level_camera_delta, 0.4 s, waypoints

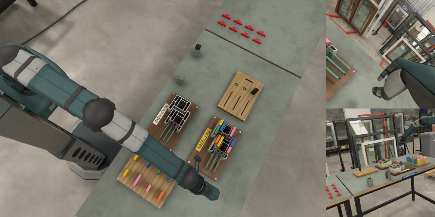R 198 978 -18, -1 100 1, 85 1 -52, 10, tips 15 29 124, 15 65 125, 6 43 74. Base. Camera 1960, 2 94 33, 100 -2 0

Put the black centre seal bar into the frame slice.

R501500500500500500501t500500500i500500500m500500500 B512500500
